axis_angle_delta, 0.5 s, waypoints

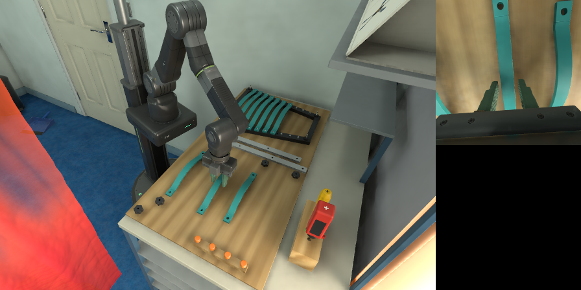R 593 -125 40, 0 0 -100, 95 30 0, 34. Base. Camera 1010 -538 745, -53 52 -67, 69 72 1

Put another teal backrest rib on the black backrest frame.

position: 0.0 0.0 0.7; rotation: 0.48 -0.42 0.77 0.5; gripper: 0.0
base: 0.1 0.0 -0.1
